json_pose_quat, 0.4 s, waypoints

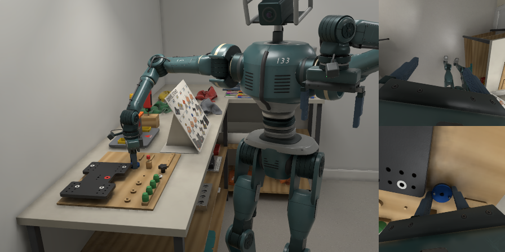R 331 -507 22, 0 0 -100, -62 -79 0, 47. L 476 325 392, 0 0 -100, 0 -100 0, 110. Base. Camera 1353 554 673, -76 -56 -32, -58 81 -4
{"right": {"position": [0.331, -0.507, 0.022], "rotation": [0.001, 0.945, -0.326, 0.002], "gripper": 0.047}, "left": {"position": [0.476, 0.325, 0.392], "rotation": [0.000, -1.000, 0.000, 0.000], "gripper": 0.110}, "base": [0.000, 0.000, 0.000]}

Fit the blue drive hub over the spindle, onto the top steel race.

{"right": {"position": [0.327, -0.511, 0.062], "rotation": [0.001, 0.945, -0.326, 0.003], "gripper": 0.030}}
